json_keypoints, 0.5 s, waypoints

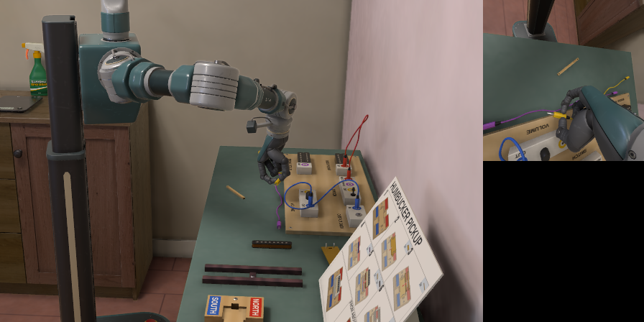R 461 -230 62, 36 -35 -87, -41 77 -48, 0, tips 17 35 107, 23 54 108, 7 45 62, -10 43 56, -22 42 51. Base. Camera 1 -1805 713, 20 92 -34, 98 -21 2
{"arm": {"points": [418.5, -187.5, 166.1, 465.3, -237.7, 67.2, 457.1, -222.1, 57.5], "thumb": [17.1, 34.9, 106.6], "index": [22.5, 54.5, 107.9], "middle": [6.7, 45.5, 62.1], "ring": [-9.9, 43.0, 55.9], "little": [-21.8, 42.1, 50.8]}, "base": [0.0, 0.0, 0.000]}

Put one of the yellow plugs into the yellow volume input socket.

{"arm": {"points": [422.9, -187.8, 166.9, 486.6, -244.8, 82.1, 485.6, -227.0, 71.8], "thumb": [21.1, 45.9, 100.6], "index": [20.7, 43.9, 101.0], "middle": [6.8, 45.5, 61.4], "ring": [-10.2, 43.3, 55.5], "little": [-21.4, 42.2, 50.8]}, "base": [0.0, 0.1, 0.000]}
